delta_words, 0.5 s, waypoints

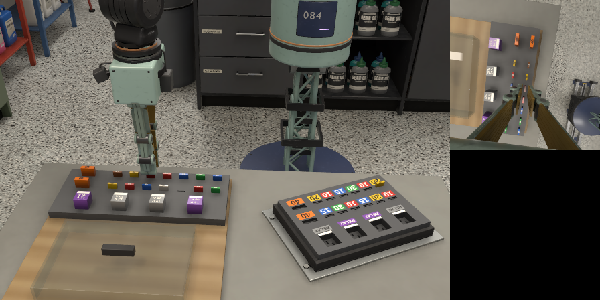R -162 591 860, 0 100 0, 6 0 100, 16. Base. Camera 659, 0 55 84, 100 0 0

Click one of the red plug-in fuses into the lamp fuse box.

R down 17
